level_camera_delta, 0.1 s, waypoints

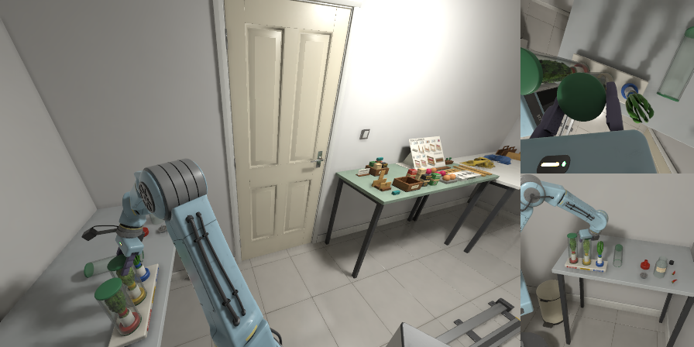R -453 490 381, -33 84 -43, -78 1 62, 56. Base. Camera 1541, 0 43 90, 100 0 0

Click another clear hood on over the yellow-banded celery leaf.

R499513499501500500488 B500500500
